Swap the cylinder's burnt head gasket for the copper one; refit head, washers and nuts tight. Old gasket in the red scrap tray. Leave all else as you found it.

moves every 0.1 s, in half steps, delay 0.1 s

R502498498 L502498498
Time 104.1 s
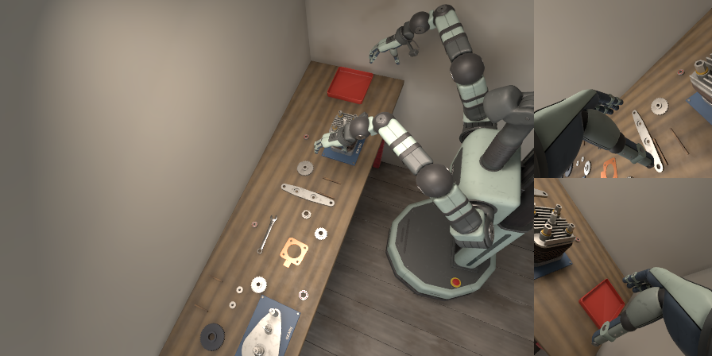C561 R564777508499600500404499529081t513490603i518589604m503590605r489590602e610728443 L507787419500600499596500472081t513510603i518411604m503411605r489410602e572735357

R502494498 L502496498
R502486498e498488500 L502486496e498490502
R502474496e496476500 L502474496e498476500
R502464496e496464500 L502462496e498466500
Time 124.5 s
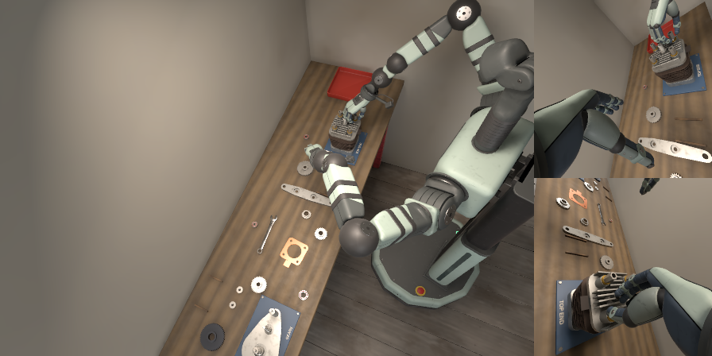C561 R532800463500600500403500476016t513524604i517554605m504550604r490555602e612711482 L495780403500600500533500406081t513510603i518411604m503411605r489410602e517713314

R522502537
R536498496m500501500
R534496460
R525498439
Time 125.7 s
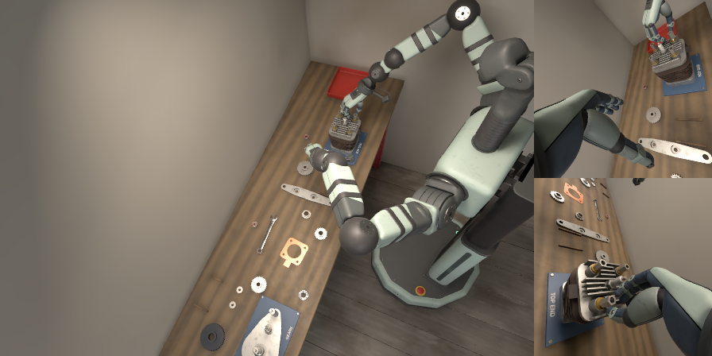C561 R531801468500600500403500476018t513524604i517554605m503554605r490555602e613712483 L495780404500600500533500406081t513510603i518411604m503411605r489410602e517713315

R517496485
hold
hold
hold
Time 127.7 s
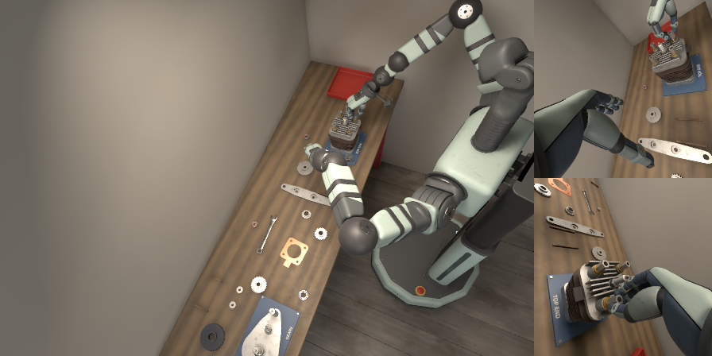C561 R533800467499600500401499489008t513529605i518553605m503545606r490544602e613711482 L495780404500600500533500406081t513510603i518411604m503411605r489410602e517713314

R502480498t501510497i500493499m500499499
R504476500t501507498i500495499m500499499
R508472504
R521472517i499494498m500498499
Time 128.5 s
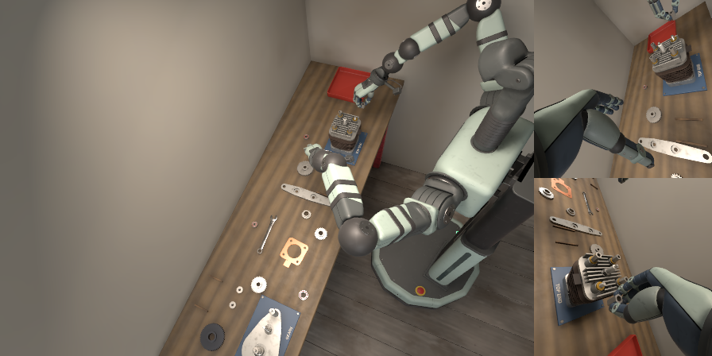C561 R543793475500600500401500488005t512530604i517551606m503544605r490543602e625708484 L495780404500600500533500406081t513510603i518411604m503411605r489410602e517713314

R539554532
R521576515500498500500
R508590506e475556529
R504594502
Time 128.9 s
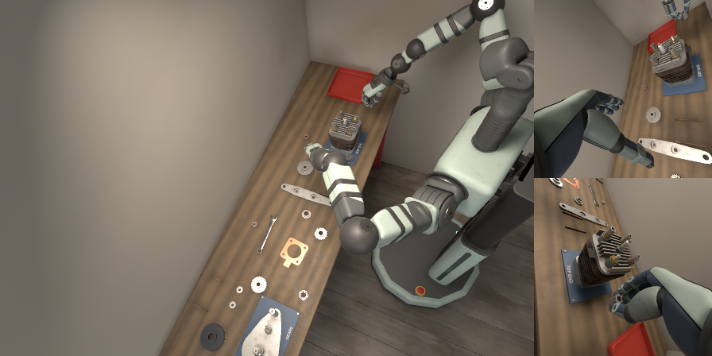C561 R550806481500600500401500487005t512530604i517551606m503544605r490543602e631714489 L495780404500600500533500406081t513510603i518411604m503411605r489410602e517713314

R504594502
R506594502500498502500
R506592500
R504582500
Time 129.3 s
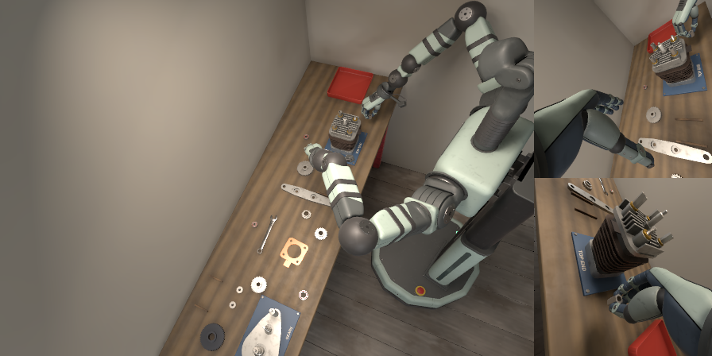C561 R551827482500600500401500486005t512530604i517551606m503544605r490543602e624727495 L495780404500600500533500406081t513510603i518411604m503411605r489410602e517713314

R502568500
R502552500
R502536498
R504522498
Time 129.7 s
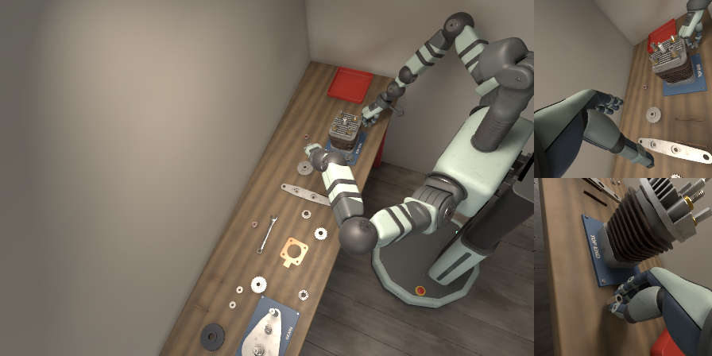C561 R551842482500600500401500486005t512530604i517551606m503544605r490543602e618739496 L495780404500600500533500406081t513510603i518411604m503411605r489410602e517713314

R502514500
hold
R502500498
hold
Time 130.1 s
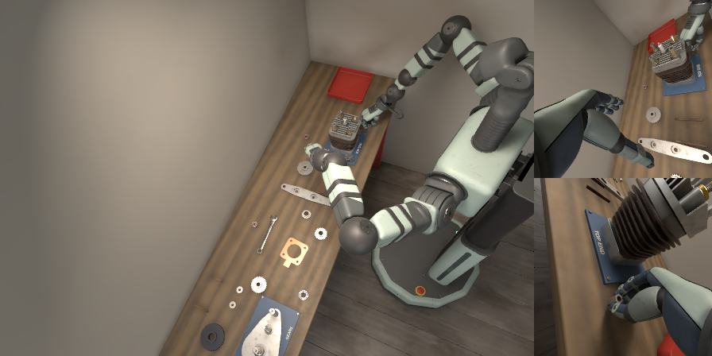C561 R551844482500600500401500486005t512530604i517551606m503544605r490543602e618740496 L495780404500600500533500406081t513510603i518411604m503411605r489410602e517713314

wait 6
Rt501503499i500497499
Rt499500500i500499500m500499500
Rt500499500i500501500m500501500r500501500
hold
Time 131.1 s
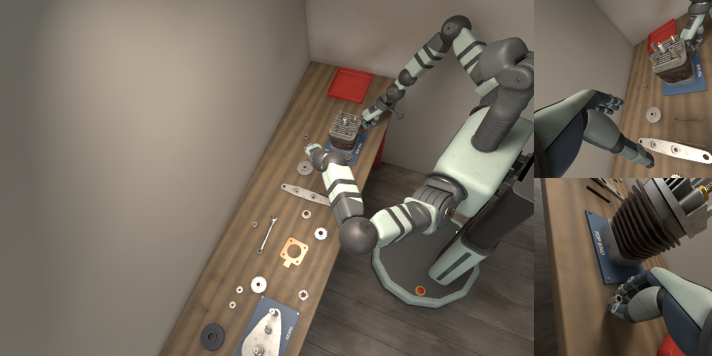C561 R551844482500600500401500486006t512530604i518552606m503544605r490543602e618740496 L495780404500600500533500406081t513510603i518411604m503411605r489410602e517713314

Rt500499500i500501500m500502500r500502500
Rt500499500i500502500m500502500r500502500
Rt500495500i500505500m500506500r500506500
Rt500494500i500506500m500510500r500510500
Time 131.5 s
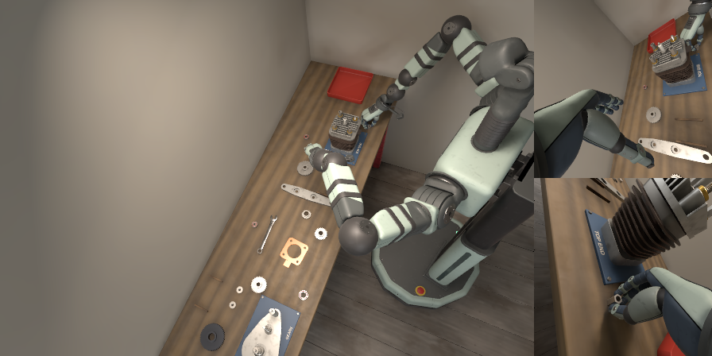C561 R551844482500600500401500486009t512528604i518553606m503546605r490545602e618740496 L495780404500600500533500406081t513510603i518411604m503411605r489410602e517713314

Ri500503500m500509500r500508500
Rt501497500i500500499r500507500
hold
Ri500499500
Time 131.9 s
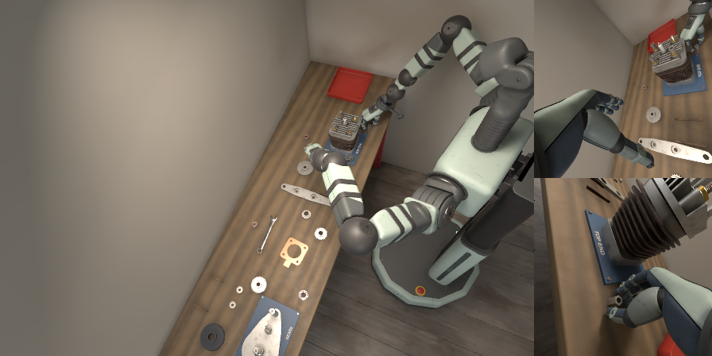C561 R551844482500600500401500486021t512523604i518558606m503556605r490554602e618740496 L495780404500600500533500406081t513510603i518411604m503411605r489410602e517713314

hold
hold
R502496498
R502494498
R502484500
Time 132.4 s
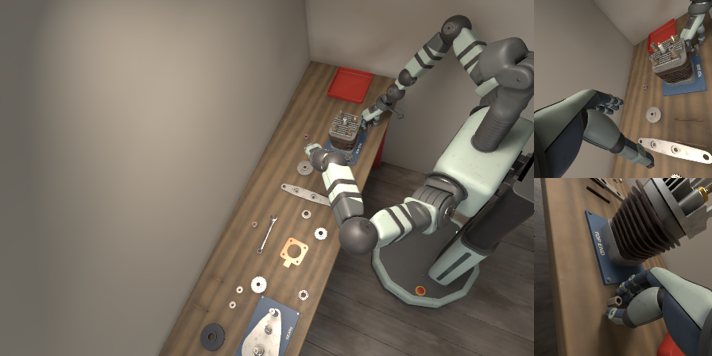C561 R551844482500600500401500486022t513522604i518557606m503556605r490557602e618740496 L495780404500600500533500406081t513510603i518411604m503411605r489410602e517713314

R502468500e514482501
R502444500500502500500
R500422498500508500500
R498406498500514500500
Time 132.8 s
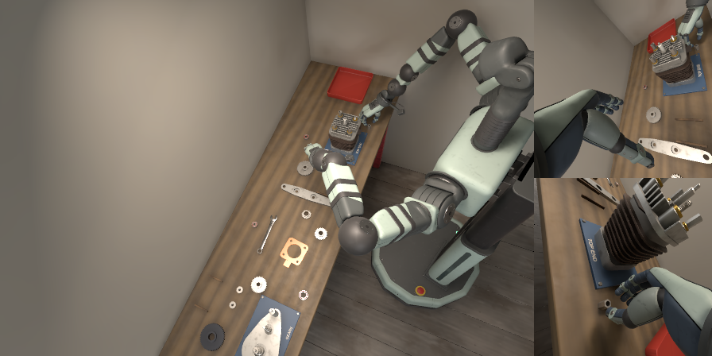C561 R551833482500600500401500489022t513522604i518557606m503556605r490557602e622732496 L495780404500600500533500406081t513510603i518411604m503411605r489410602e517713314

R496396496500516500500
R496392496500518498500
R498392496500520498500e529434473
R494396496502520500500
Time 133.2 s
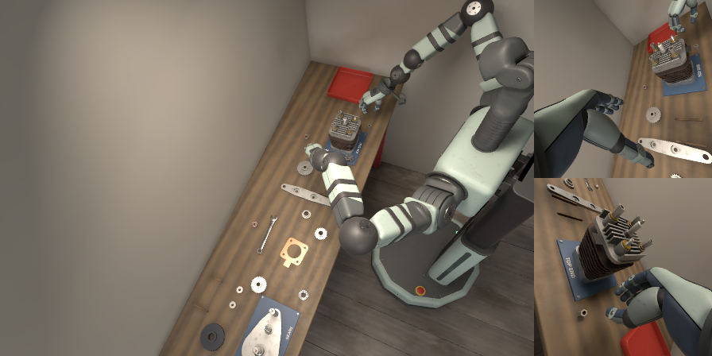C561 R550812481500600500400500500022t513522604i518557606m503556605r490557602e627720492 L495780404500600500533500406081t513510603i518411604m503411605r489410602e517713314

R488406493500518500500
R471424481500518498500
R451450470500520498500
R430474459500520500500
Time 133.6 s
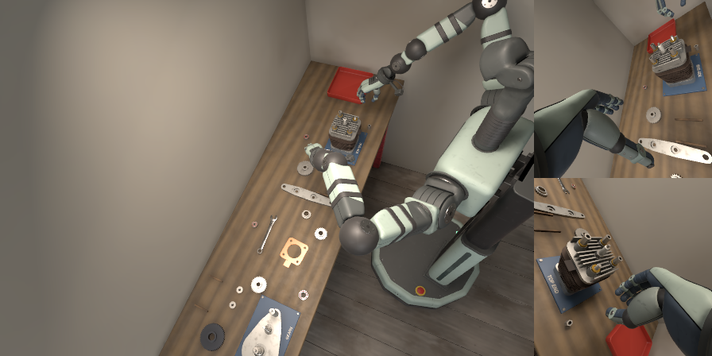C561 R544793477500600500401500517022t513522604i518557606m503556605r490557602e626706483 L495780404500600500533500406081t513510603i518411604m503411605r489410602e517713314

R420490451500520500500
R416496448500518500500
R416498448502518500500
R424500451502518500500e414514448
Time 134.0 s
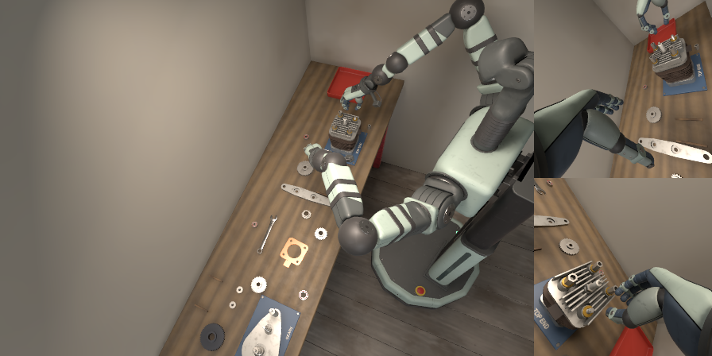C561 R525791467500600500405500530022t513522604i518557606m503556605r490557602e605704471 L495780404500600500533500406081t513510603i518411604m503411605r489410602e517713314

R434504457500516502500
R451512470500512502500
R471524483500508500500
R490532492
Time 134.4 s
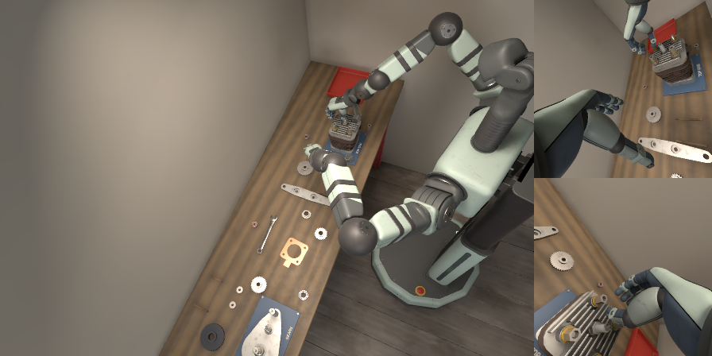C561 R513794460501600500408501539022t513522604i518557606m503556605r490557602e593708464 L495780404500600500533500406081t513510603i518411604m503411605r489410602e517713314

R500534498
R504530500500500502500
R504520500
R502512500
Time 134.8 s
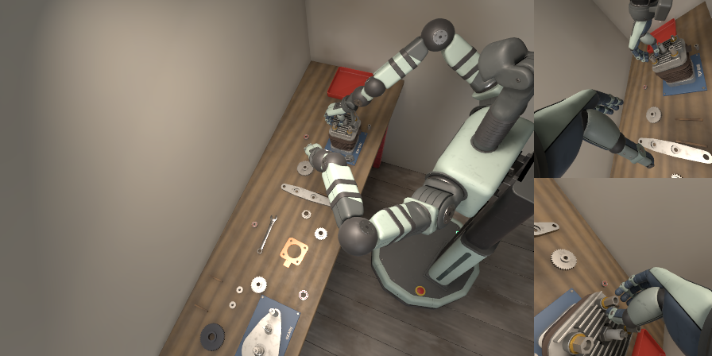C561 R512800459500600500408500540022t513522604i518557606m503556605r490557602e590711464 L495780404500600500533500406081t513510603i518411604m503411605r489410602e517713314

hold
hold
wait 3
R504498502
R506498502
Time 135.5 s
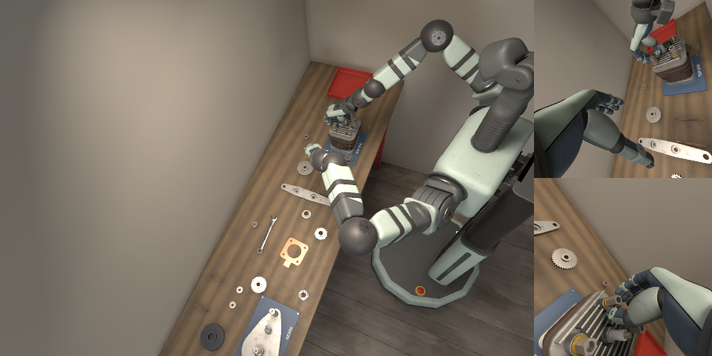C561 R512801459500600500408500540022t513522604i518557606m503556605r490557602e590712464 L495780404500600500533500406081t513510603i518411604m503411605r489410602e517713314

hold
hold
hold
R516498505t500501500i500499500r500498500
R524498507t500507499i500495499m500499500
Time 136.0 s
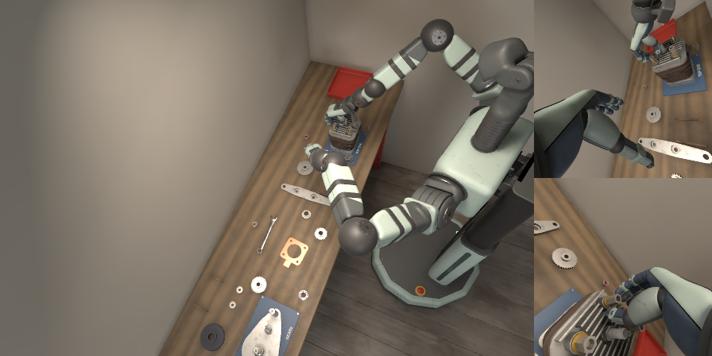C561 R513801460500600500408500540022t513522604i518557606m503556605r490557602e590712464 L495780404500600500533500406081t513510603i518411604m503411605r489410602e517713314

R513498485t500501500i500499500
R494498456t500504499i500496499r500497500
R479498435t500498500i500496499m500499500r499500500
R473500437i500494499r500501500
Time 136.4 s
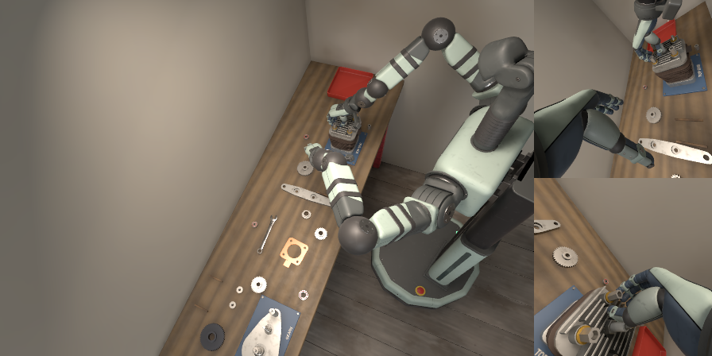C561 R514801457500600500408500540020t513525604i517560606m503556605r490554602e590711463 L495780404500600500533500406081t513510603i518411604m503411605r489410602e517713314

R475500483t500498501i500499500m501494499
R484500537m501498500r501497499
R505498572
R529500573
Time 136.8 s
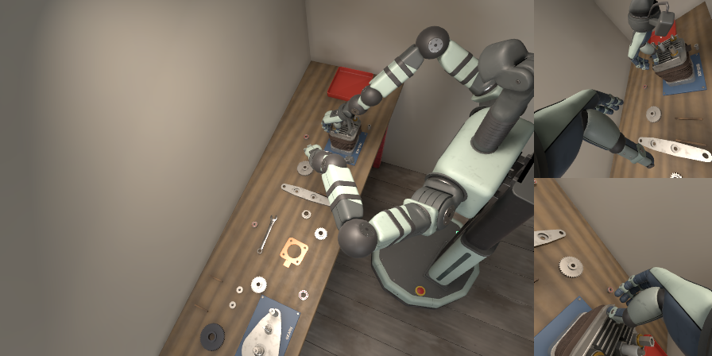C561 R508801454500600500408500540018t513524605i517554605m503554605r490556602e586713459 L495780403500600500533500406081t513510603i518411604m503411605r489410602e517713314

R542498536
R538496498t493504499
R516498461t498501499
R491498442
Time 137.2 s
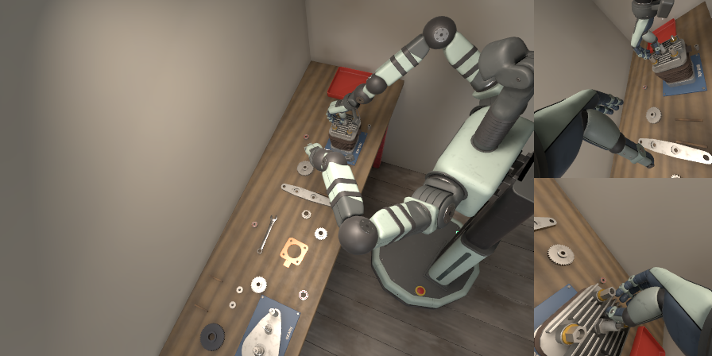C561 R515801462500600500408500540018t513524605i517554605m504554605r490555602e592711465 L495780404500600500533500406081t513510603i518411604m503411605r489410602e517713314

R475500431e466512463
R473500433i501494499e466516465
R477500483
R486498539
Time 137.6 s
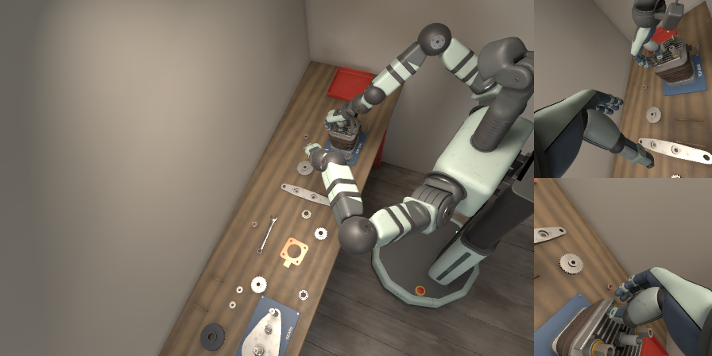C561 R511801451500600500408500540019t512524604i517555605m504555606r489558603e587712459 L495780404500600500533500406081t513510603i518411604m503411605r489410602e517713314

R507498574
R527500573
R538498536
R538496496t496504500
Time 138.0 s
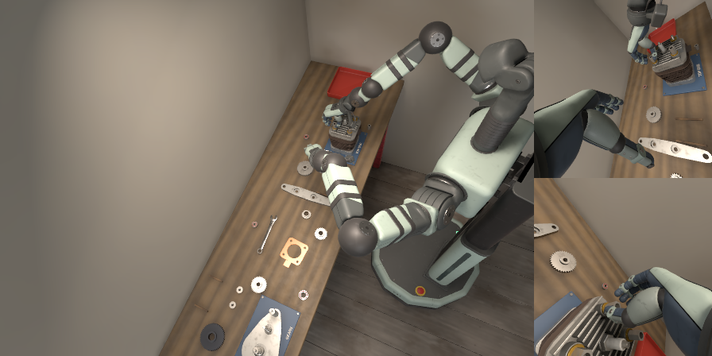C561 R512801463500600500408500540020t514522604i518554605m504554605r489555602e591712466 L495780404500600500533500406081t513510603i518411604m503411605r489410602e517713315

R516498459t499501500
R491498442
R475500431
R473500435i501494499
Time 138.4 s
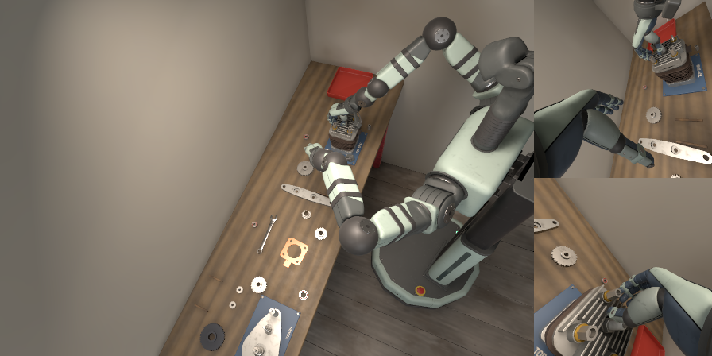C561 R513801456500600500409499540021t512524604i517557606m503558606r489555602e588711460 L495780404500600500533500406081t513510603i518411604m503411605r489410602e517713314

R477500483
R486498539
R505498574i500501500
R527500573
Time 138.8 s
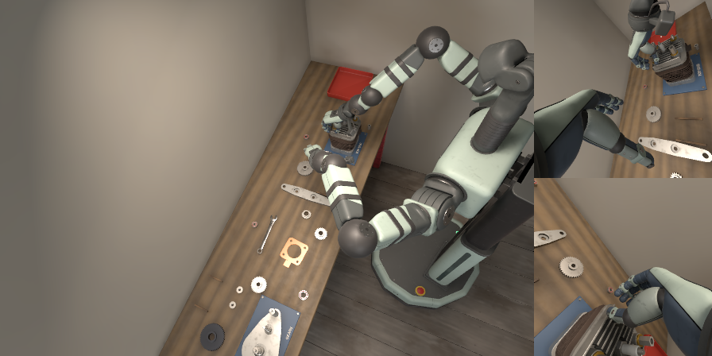C561 R508801454500600500408500540018t512524604i518554605m504554605r489555602e587712459 L495780403500600500533500406081t513510603i518411604m503411605r489410602e517713314

R540500536
R538496496t495504500
R516496461t499502500
R492498444t500501500e477504475
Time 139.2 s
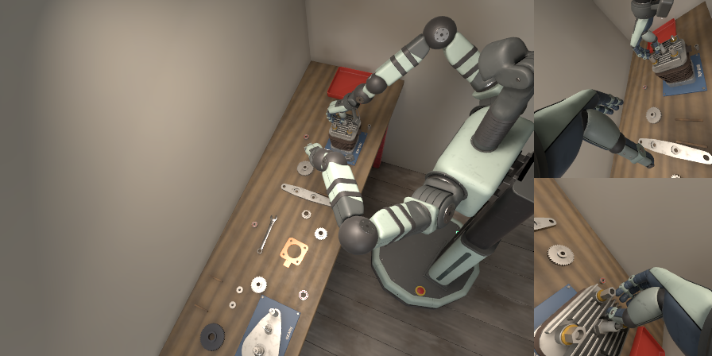C561 R515801462500600500408500540019t512523605i518555605m504554605r489555602e592710465 L495780404500600500533500406081t513510603i518411604m503411605r489410602e517713314

R475500431i500498500e466510465
R473502437i501494499e466512461
R477500483e481514487
R486498539
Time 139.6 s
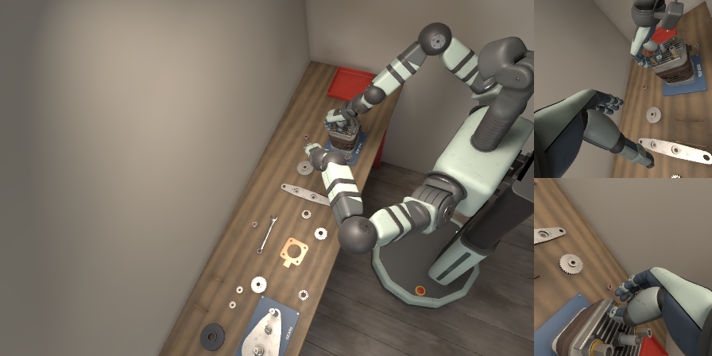C561 R511801451500600500408500540018t512524605i517555605m504555606r489557603e587711458 L495780404500600500533500406081t513510603i518411604m503411605r489410602e517713314

R505498572
R527500573
R540498536t499500500
R538496500t494503499
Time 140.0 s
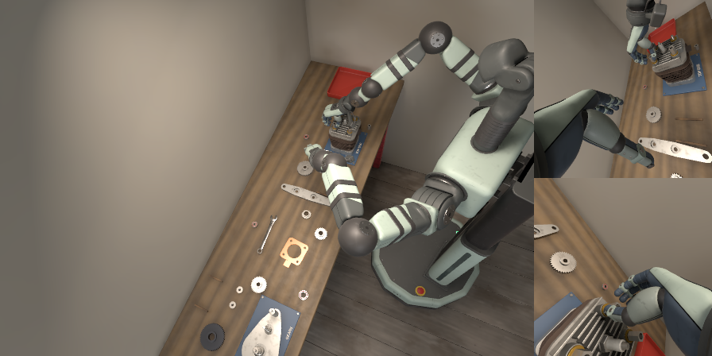C561 R512801463500600500408500540020t515522605i518554605m504554605r489555602e591711465 L495780404500600500533500406081t513510603i518411604m503411605r489410602e517713315

R516498461
R492498444
R477498429t501500500
R473500435t501500500
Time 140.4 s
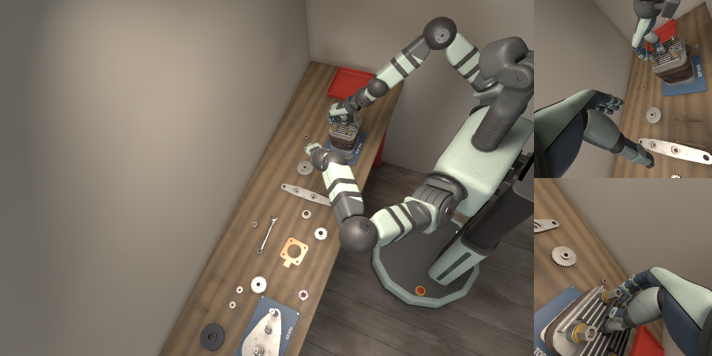C561 R513800456500600500409500540021t512524604i518557606m503558606r489555602e589710460 L495780404500600500533500406081t513510603i518411604m503411605r489410602e517713314

R477500483
R486500541
R505498574
R525498571
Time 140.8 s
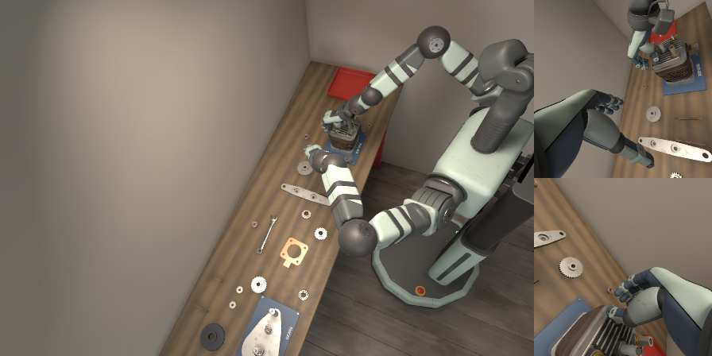C561 R508800454500600500408500540018t513524604i518554605m504554605r489555602e587712459 L495780403500600500533500406081t513510603i518411604m503411605r489410602e517713314

R525498529t499500500
R514498489t494504499
R505498474t498502500
hold
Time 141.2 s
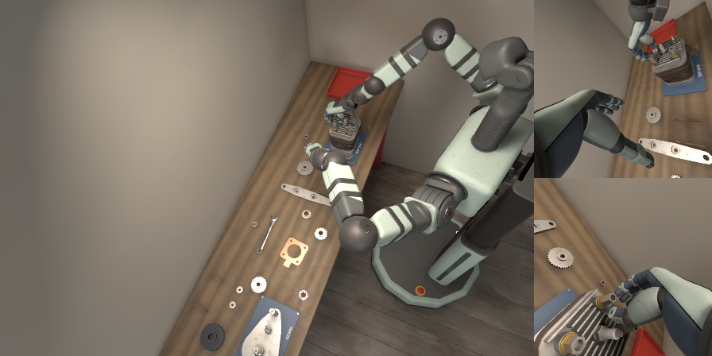C561 R512800461500600500408500540018t513523604i518554605m504554605r489555602e590711463 L495780404500600500533500406081t513510603i518411604m503411605r489410602e517713314

hold
hold
hold
hold
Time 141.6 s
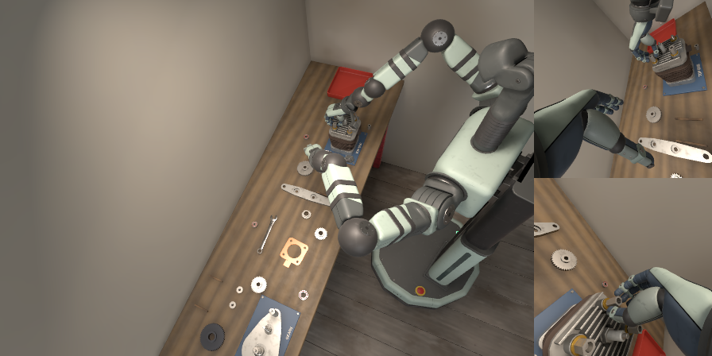C561 R512800459500600500408500540017t512524605i518554605m504554605r489555602e590711463 L495780404500600500533500406081t513510603i518411604m503411605r489410602e517713314

R518498505e509502514
R528498507
R515498487
R496500460
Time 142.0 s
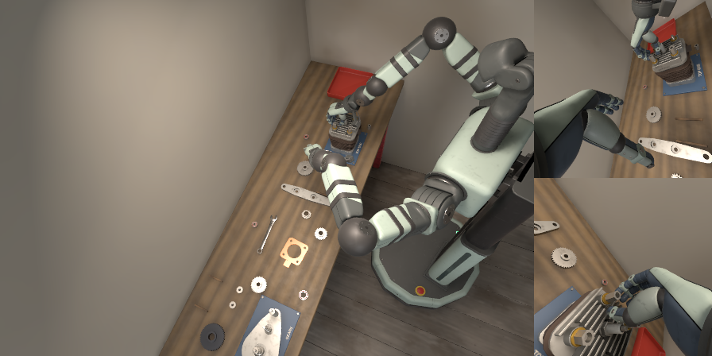C561 R515800460500600500408500540019t512524605i518559606m504554605r489555602e592710464 L495780404500600500533500406081t513510603i518411604m503411605r489410602e517713314

R481500437i499494499
R473500437i499493499
R475500483i500498500m500495498
R484498537i500501500
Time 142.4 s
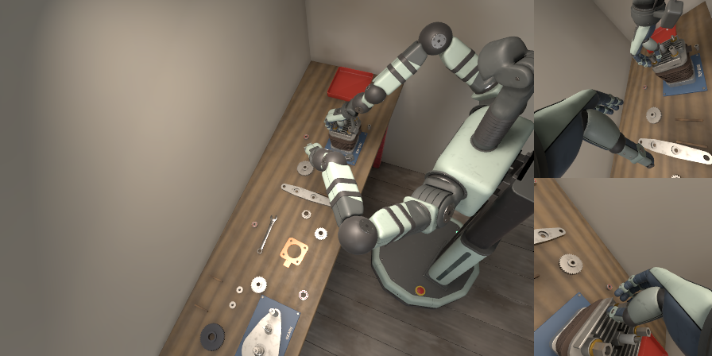C561 R510800450500600500408500540017t512524605i517553605m504555605r489557602e586711458 L495780404500600500533500406081t513510603i518411604m503411605r489410602e517713314

R505498572
R527500573
R540498536
R540496500t494503499
